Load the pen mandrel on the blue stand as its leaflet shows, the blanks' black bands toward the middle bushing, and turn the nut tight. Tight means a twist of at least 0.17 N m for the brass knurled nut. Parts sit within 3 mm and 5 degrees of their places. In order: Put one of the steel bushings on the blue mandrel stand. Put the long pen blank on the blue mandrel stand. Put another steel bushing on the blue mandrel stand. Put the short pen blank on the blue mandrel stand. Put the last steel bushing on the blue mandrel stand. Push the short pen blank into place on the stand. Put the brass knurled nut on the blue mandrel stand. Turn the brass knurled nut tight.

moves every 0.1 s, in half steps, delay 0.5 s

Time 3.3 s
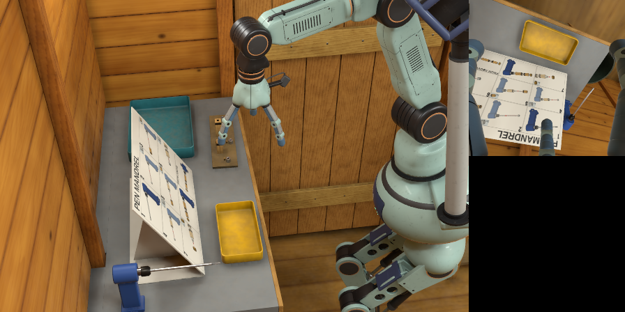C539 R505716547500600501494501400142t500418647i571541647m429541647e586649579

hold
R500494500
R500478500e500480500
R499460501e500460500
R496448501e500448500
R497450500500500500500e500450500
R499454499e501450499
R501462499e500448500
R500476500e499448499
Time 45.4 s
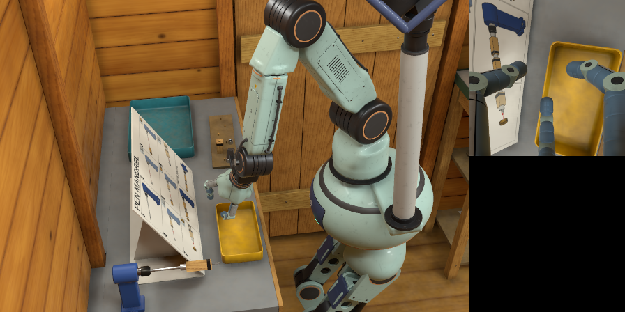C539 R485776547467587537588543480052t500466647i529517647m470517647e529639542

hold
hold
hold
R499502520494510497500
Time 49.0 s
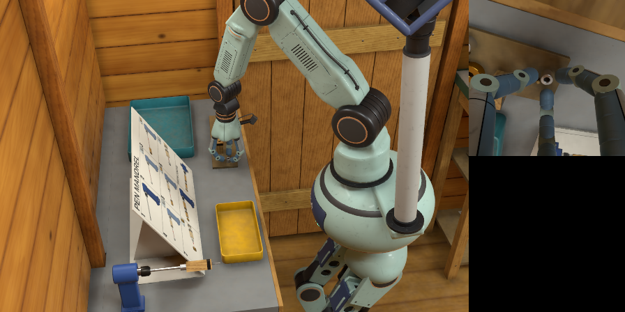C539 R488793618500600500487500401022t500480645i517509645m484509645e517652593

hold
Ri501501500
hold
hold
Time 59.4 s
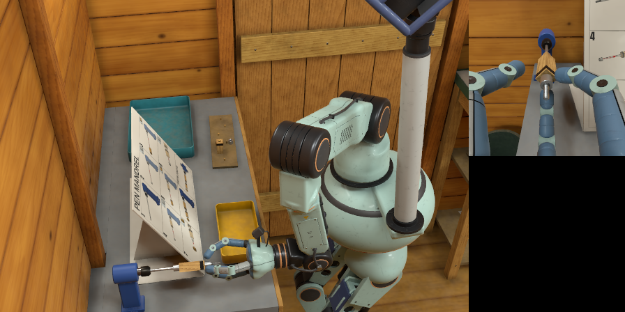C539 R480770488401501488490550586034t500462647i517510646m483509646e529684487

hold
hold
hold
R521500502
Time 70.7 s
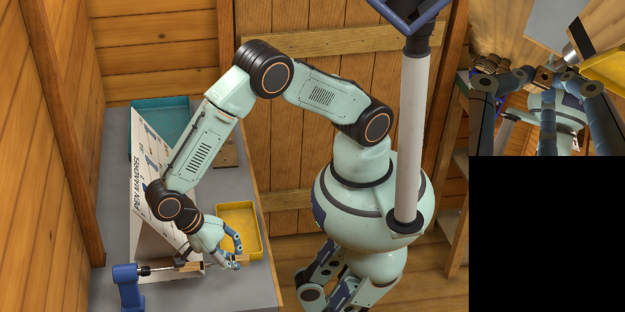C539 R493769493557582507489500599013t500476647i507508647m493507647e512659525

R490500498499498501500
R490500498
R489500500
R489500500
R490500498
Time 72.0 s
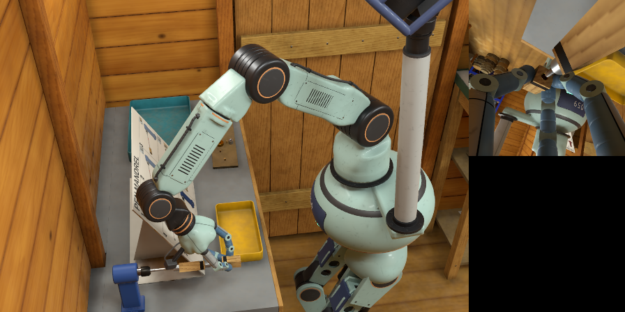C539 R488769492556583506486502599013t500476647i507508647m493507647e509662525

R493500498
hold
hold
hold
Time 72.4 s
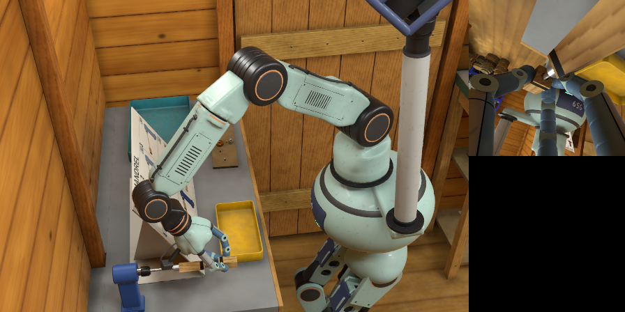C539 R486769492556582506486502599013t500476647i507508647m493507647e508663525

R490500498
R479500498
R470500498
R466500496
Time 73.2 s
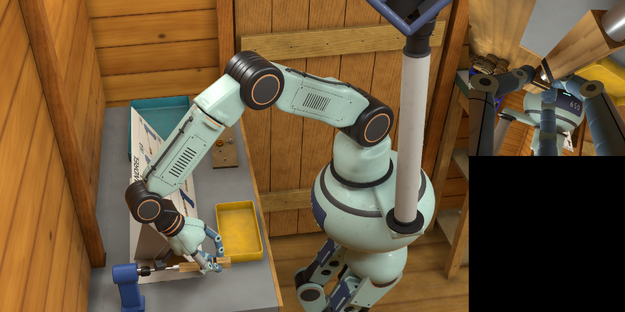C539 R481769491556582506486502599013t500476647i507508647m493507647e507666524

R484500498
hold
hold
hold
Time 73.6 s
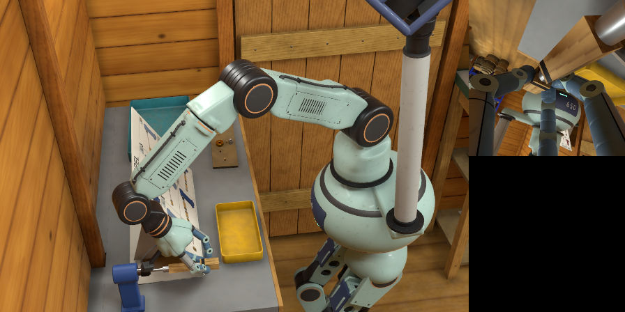C539 R474769490556582506486502599013t500476647i507508647m493507647e503671524

Rt500502500i499498499m503495498
Rt500499500i499500500m501500500
Rt500498500i502501500m498501500
Rt500497499i504502500m496502500
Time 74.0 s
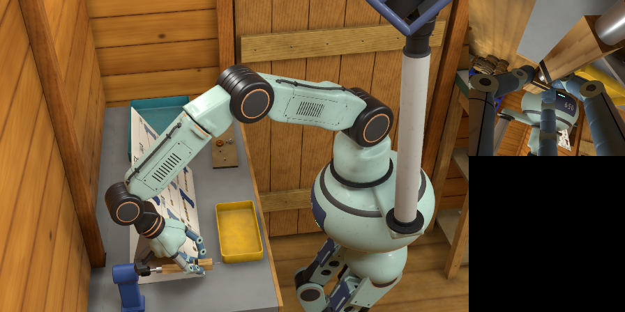C539 R471769490556583506486502599013t500476647i507508647m493507647e502674523

Rt500491499i515507499m484507499
Rt500482499i524512499m474513499
Rt500488500i520509500m479510500
Rt500498499m488506500
Rt500505499i505501500m497501500
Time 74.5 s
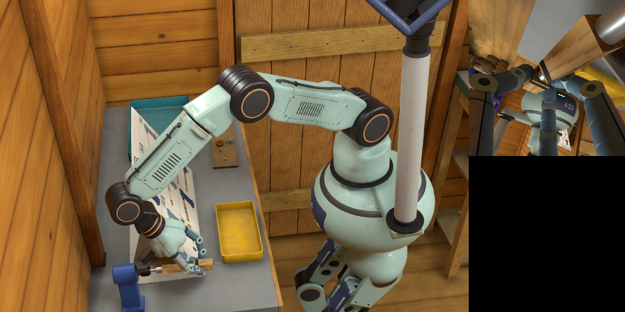C539 R471769490556583506486502599016t500474648i508508647m493508647e502673524

hold
R493490498t500502500
R480472497
R473460498499498499500
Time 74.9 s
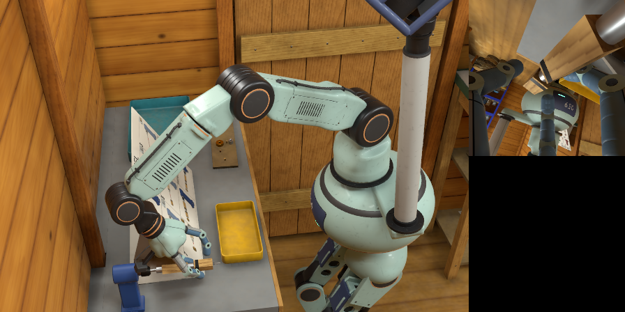C539 R471769490556583506486502599054t500459647i527517647m472517646e502673523

R475454499496494498500
R491460505489484500500
R519472515479468501500
R543482528472454502500
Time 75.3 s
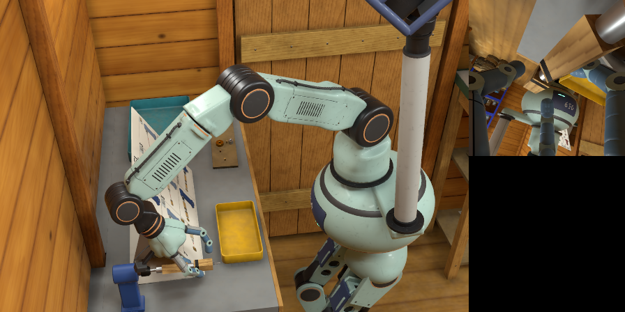C539 R471768490556583506486502599056t500464646i531518647m469519646e502674524

R558486544466444505500
R560492567464444506500
R555500594466446507500
R545510615471454510500
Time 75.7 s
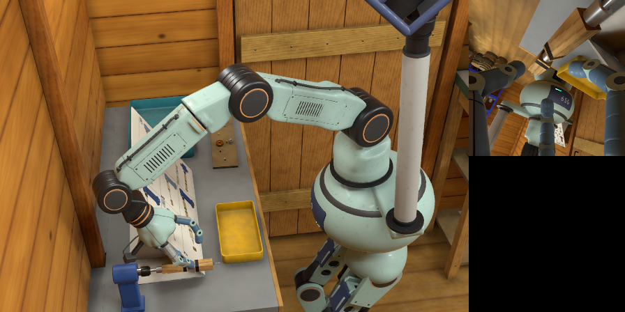C539 R467759490556583506481506598056t500464646i531518647m469519646e502673525

R530520625480464511500
R517526626484472509500
R507530628487480509500
R504532630490484512500
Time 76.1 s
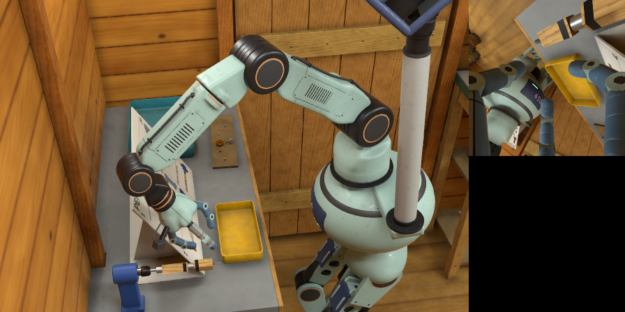C539 R478756499551586507445527579056t500464646i531518647m469518646e511657531

R504532630491484514500
R503532629491484514500
R502534630491482514500
R503534629494482514500
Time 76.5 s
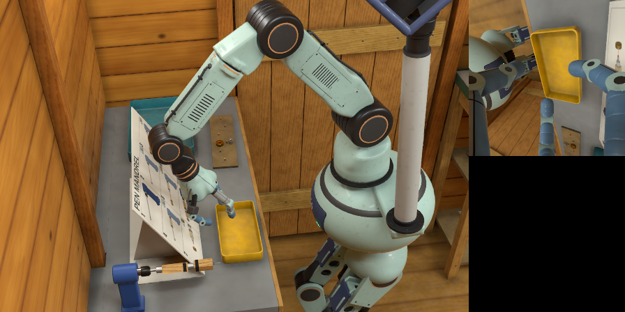C539 R485760525543590504423534554056t500464646i531518647m469518646e519645544

R504532627494482514500
R504532630495482515500
R504532630497484517500
R504532633498484516500
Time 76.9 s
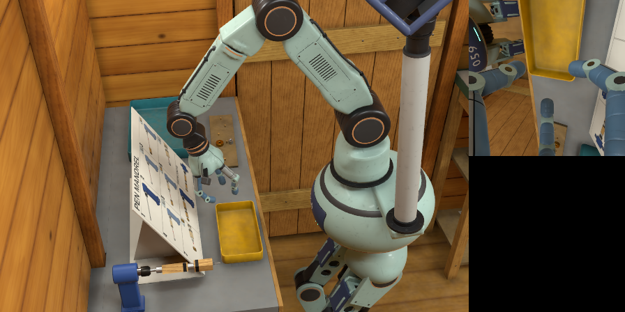C539 R486766550536593501415532543056t500464646i531518647m469518646e520642557

R506532632499484517500
R504534630499486517500
R504532630501486516500
R504532630504486516500
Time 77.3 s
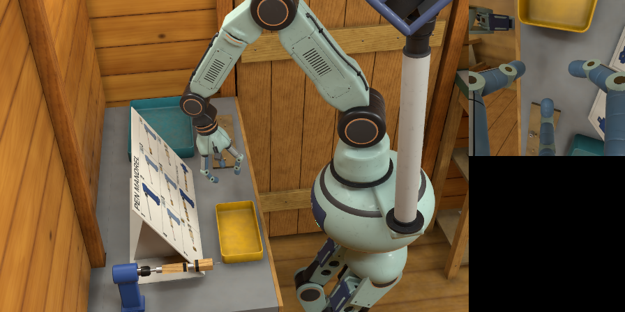C539 R487774581525597498407524527056t500464646i531518647m469518646e520642570

R505530625504488516500
R504526606504488513500
R503520579504492510500
R503512550504496507500
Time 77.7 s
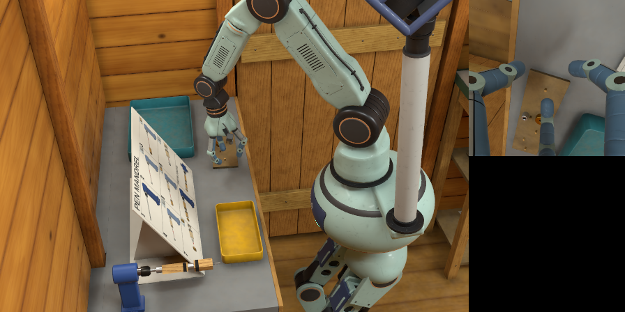C539 R488781609513599497402513515056t500464646i531518647m469518646e520646586

R501504521
hold
hold
hold
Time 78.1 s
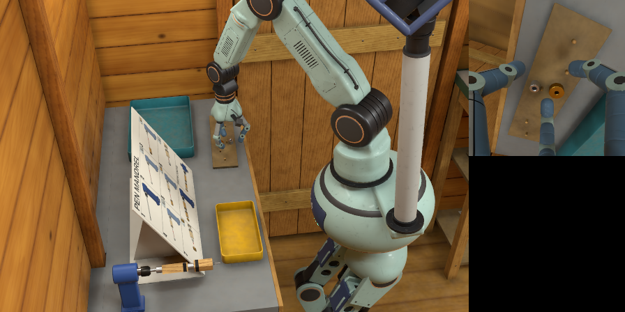C539 R489788635503600498400503505056t500464646i531518647m469518646e521652601

hold
hold
hold
hold
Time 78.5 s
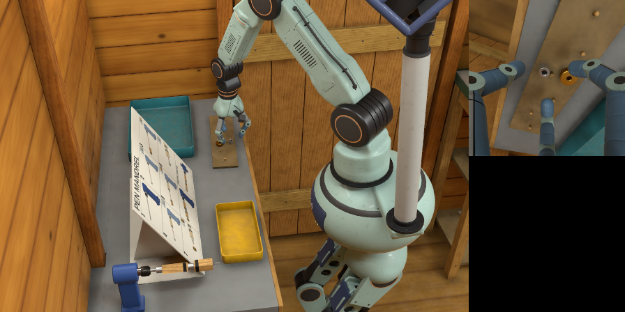C539 R489789641500600500400500503056t500464646i531518647m469518646e521654604

hold
Rt500501500i499499500m501499500
R500504500500496500500t500512500i490494500m510494500
R503506500500492500500
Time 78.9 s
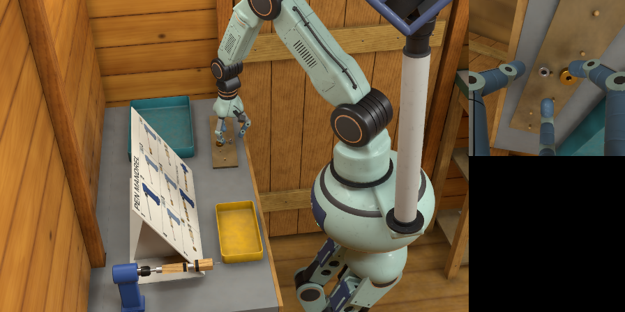C539 R489789641500600500400500503056t500464646i531518647m469518646e521654604

R504508502500492500500t500503500i498499500m501499500
R506508500500492500500t500504499i493496498m507496498
R503510500500494500500t500501500i499499500m501499500
R501510499t500507499i492496498m508495498
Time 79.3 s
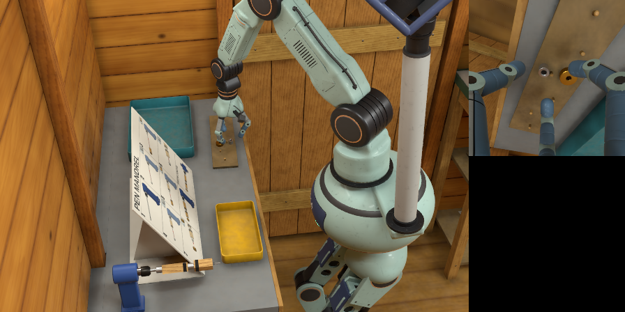C539 R489789641500600500400500503056t500464646i531518647m469518646e521654604

R500510500t500510496i489494495m511493495
R500510500t500513495i484491493m515491493
R500510500t500500501i499500500m500500501
R500510500t500493504i508504505m492505505
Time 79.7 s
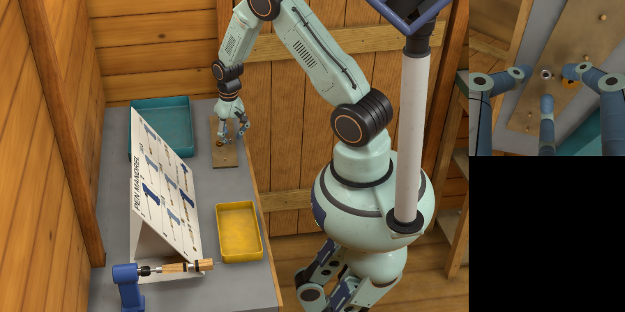C539 R490791642500600500400500497040t500473646i524514646m476514646e521655605

R500510500t500491504
R500510500
R500508500
Ri501501500
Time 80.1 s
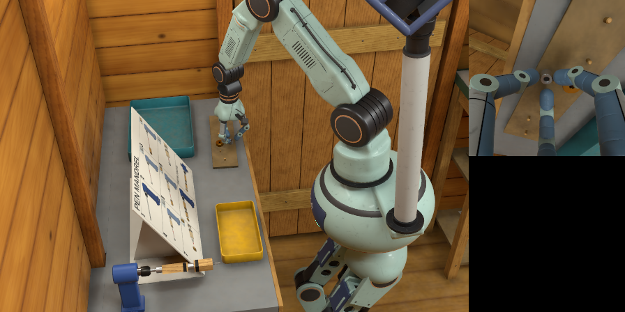C539 R490793642500600500400500496014t500484643i512507642m488507642e520656606

R500500500
hold
hold
hold
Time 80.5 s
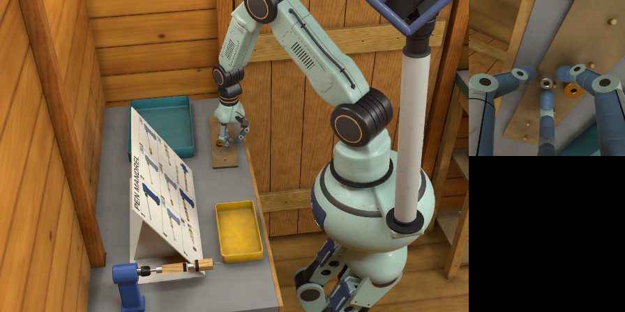C539 R490795642500600500400500496029t500477647i519511647m480511647e519658607

hold
hold
Rm499501500
hold
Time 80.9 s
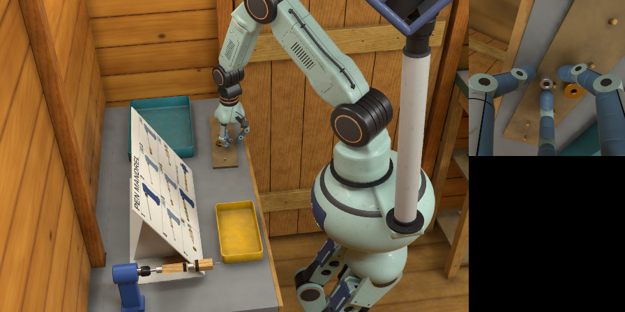C539 R490795642500600500400500497030t500476647i520512647m480511647e519658607

hold
hold
hold
Rt500506500i495497500m504497500
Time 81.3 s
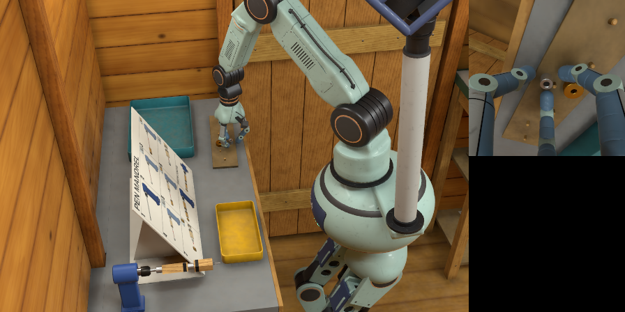C539 R490795642500600500400500497030t500476647i520512647m480511647e519658607

hold
Rt500506500m504497500
Rt500506500i495497500m505497500
Rt500505500i495497500m505498500
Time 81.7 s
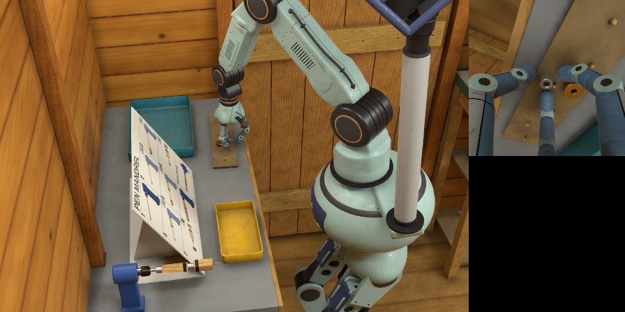C539 R490795642500600500400500497031t500476647i520512647m480512647e519658607

Rt500506500i495497500m505498500
Ri495497500m505497500
Rt500500499i497498500m505497500
Rt500505497i494496496m506496496
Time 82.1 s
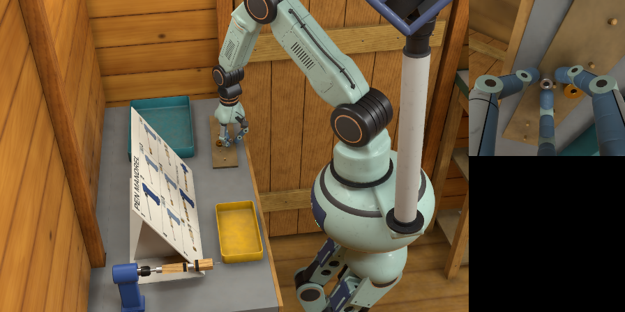C539 R490795642500600500400500497021t500482647i516509647m483510647e519658607

Rt500508496i491495495m508496495
R500498500t500509496i490495494m509496494
R500486500t500509496m510495494
R500474500t500509496i489494494m511493494
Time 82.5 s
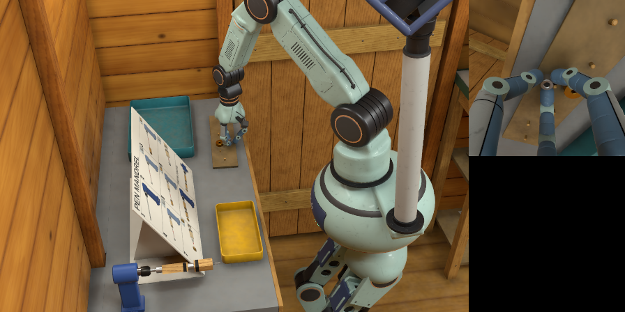C539 R490795642500600500400500496012t500487648i512507647m487508647e519658607

R500464500i488494493m512493493
R500466500t500510495i487493492m513492492
R500482500t500511494i486493491m514492491
R500496500t500512494i485492491m515491491
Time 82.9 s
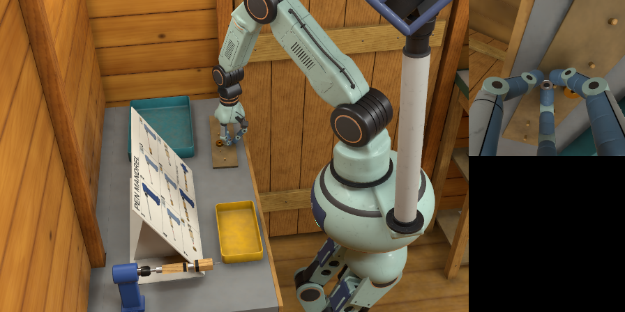C539 R490795642500600500400500497010t500487647i511506647m488507647e519658607

R500500500i485492491m516491490
hold
hold
hold
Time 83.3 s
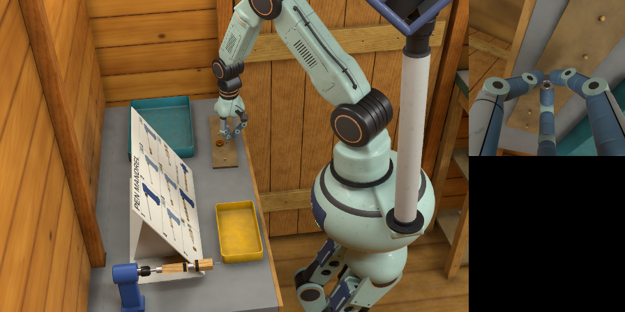C539 R490788642500600500400500497009t500488646i510506646m488507646e522653604

hold
hold
hold
hold
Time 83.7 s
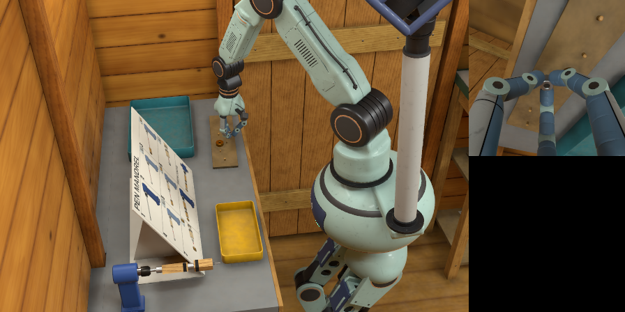C539 R490788642500600500400500497008t500489646i510505646m488507646e522653604

hold
hold
hold
hold
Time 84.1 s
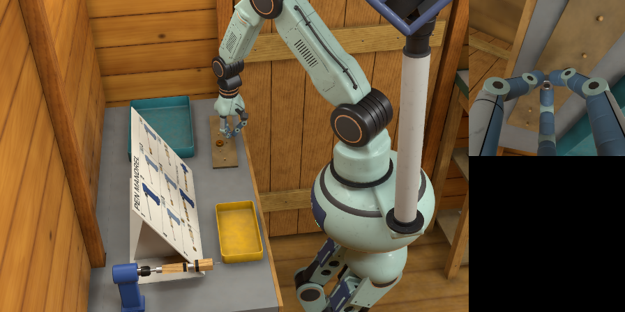C539 R490788642500600500400500497008t500489646i510505646m488507646e522653604

hold
hold
Ri484493491m516490490
hold
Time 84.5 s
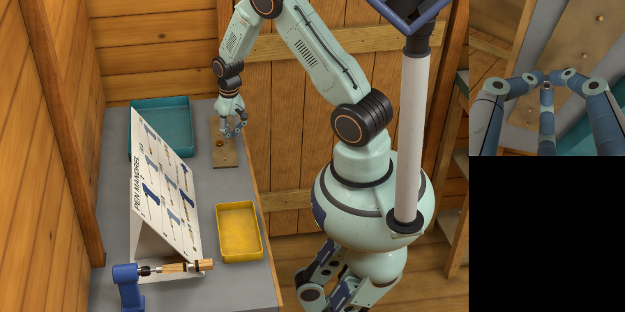C539 R490788642500600500400500497008t500489646i510505646m488507646e522653604

hold
R499498482504488499500
R500496462507472496500
R498492439513456493500
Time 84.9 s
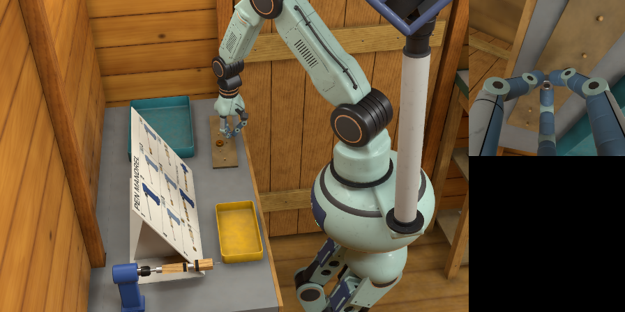C539 R490788642500600500400500497008t500489646i510505646m488507646e522653604

R497492421514444492500
R496490408514436489500
R496490405514434489500
R496490405512432489500
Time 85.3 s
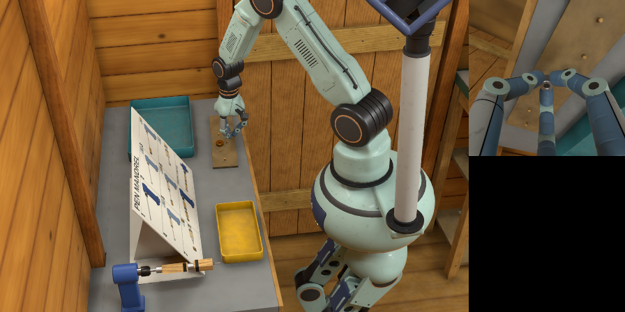C539 R490788641500600500400500495008t500489646i510506646m488507646e522652603

R497492404512432489500
R497492404512430489500
R499490405512430489500
R499492408513432488500
